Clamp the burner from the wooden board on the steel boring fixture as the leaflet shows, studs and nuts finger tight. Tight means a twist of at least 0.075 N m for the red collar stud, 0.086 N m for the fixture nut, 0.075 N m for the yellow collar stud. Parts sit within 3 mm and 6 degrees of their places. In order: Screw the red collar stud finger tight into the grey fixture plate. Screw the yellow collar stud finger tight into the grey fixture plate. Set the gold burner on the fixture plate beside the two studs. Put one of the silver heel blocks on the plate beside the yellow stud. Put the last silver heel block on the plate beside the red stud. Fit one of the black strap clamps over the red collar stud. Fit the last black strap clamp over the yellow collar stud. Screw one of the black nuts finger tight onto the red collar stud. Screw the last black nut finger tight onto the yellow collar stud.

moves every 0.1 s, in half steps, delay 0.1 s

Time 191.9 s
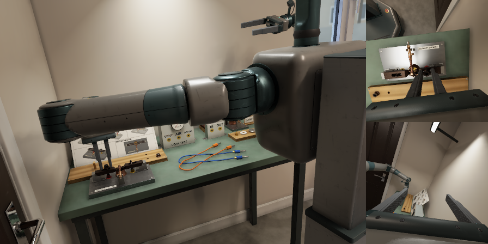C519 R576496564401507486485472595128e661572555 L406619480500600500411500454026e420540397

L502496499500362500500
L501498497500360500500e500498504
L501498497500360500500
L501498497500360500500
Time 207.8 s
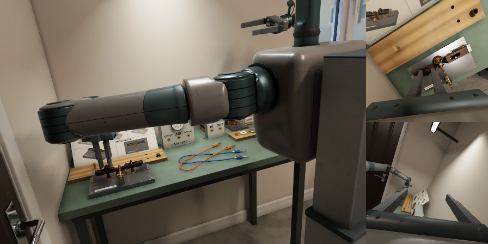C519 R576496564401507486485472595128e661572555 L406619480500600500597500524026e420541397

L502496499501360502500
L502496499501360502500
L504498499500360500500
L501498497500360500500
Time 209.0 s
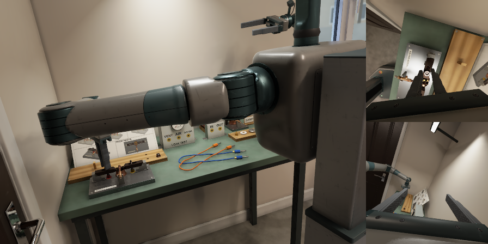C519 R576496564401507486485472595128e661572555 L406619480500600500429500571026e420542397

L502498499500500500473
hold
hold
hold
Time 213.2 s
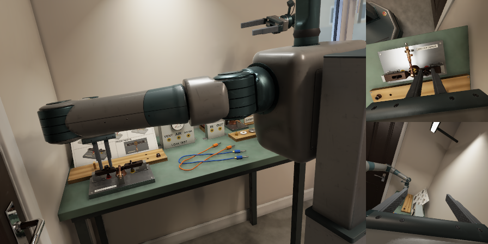C519 R576496564401507486485472595128e661572555 L406619480501600500404501472026e420541397

hold
L504498499501476502500
L504498499500434500500e500496504
L502498499500394500500
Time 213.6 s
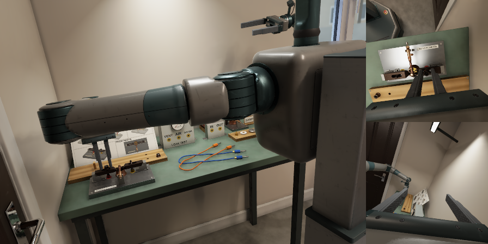C519 R576496564401507486485472595128e661572555 L406619480500600500408500460026e420541397

L502498499500370500500
L502498499500362500500
L502498499500360500500
L501498497500360500500e500498504
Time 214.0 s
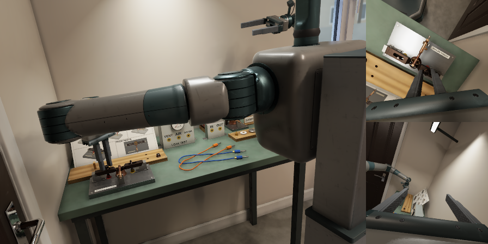C519 R576496564401507486485472595128e661572555 L406619480500600500461500408026e420541397

L501498497500360500500
L502498499500360500500
L502498499500360500500
L502498499500360500500
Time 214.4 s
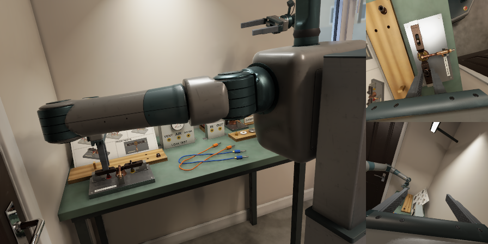C519 R576496564401507486485472595128e661572555 L406619480500600500539500408026e420541397

L501498497500360500500
L502498499500360500500e500496504
L502496499500360500500
L502496499500360500500
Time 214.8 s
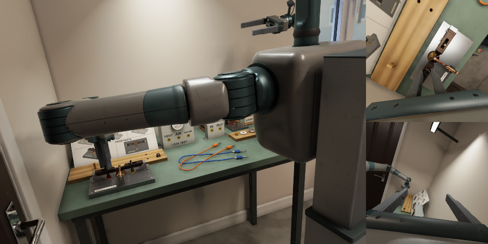C519 R576496564401507486485472595128e661572555 L406619480500600500594500465026e420541397

L502498499500360500500
L502498499500360500500
L501498497500360500500
L501498497500360500500e500498504
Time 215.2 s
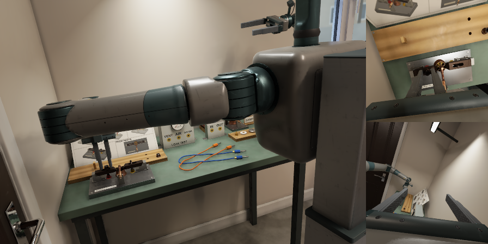C519 R576496564401507486485472595128e661572555 L406619480500600500590500543026e420541397

L501498497500360500500
L502496499500360500500
L504498499500360500500
L504498499500360500500
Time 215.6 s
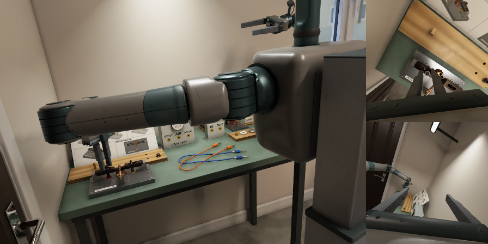C519 R576496564401507486485472595128e661572555 L406619480501600500531500595026e420541397

L502498499498360501500
L502496499498360501500e499496509
L502498499500360500500
L502498499500384500500
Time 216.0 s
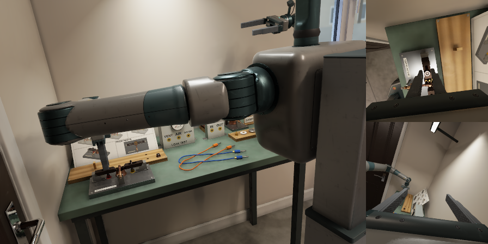C519 R576496564401507486485472595128e661572555 L406619480500600500453500588026e420541397

L501498497500426500500
hold
hold
L502498499500500500473
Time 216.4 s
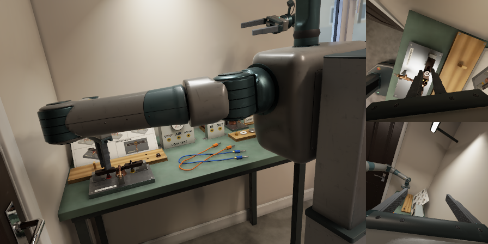C519 R576496564401507486485472595128e661572555 L406619480500600500428500569026e420541397

hold
hold
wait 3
L502498499500544500500
L502498499500588500500
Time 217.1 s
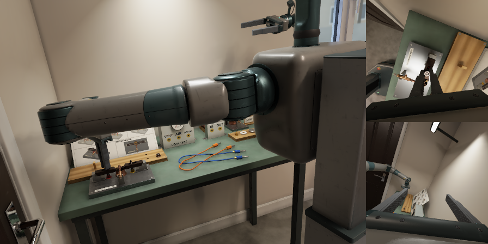C519 R576496564401507486485472595128e661572555 L406619480500600500428500570016e420541397

L502498499500624500500
L504498499501636502500
L503498497500640500500e500494504
L503498497500640500500
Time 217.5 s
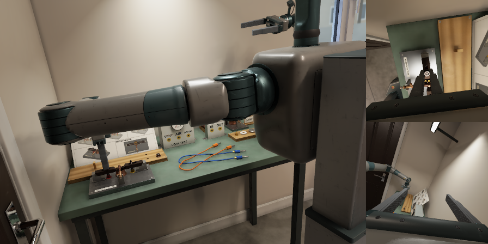C519 R576496564401507486485472595128e661572555 L406619481500600500488500599016e420541397

L503498497500640500500
L503498497500640500500
L503498497500640500500
L502498495500640500500
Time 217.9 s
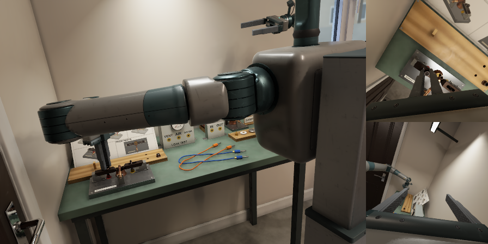C519 R576496564401507487485472595128e661572555 L406619481500600500563500578016e420541397

L502498495500640500500
L502498495500640500500e500496504
L502498495500640500500
L502498495500640500500
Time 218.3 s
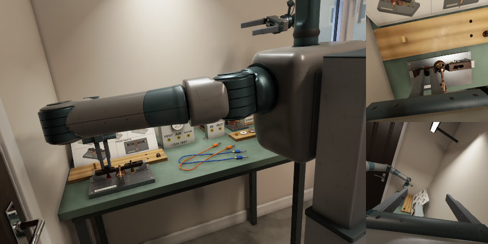C519 R577496564401507487485472595128e661572555 L406620481500600500600500508016e420541397

L500498494500640500500
L500498494500640500500
L500498494500640500500
L500498494498640501500e499498509
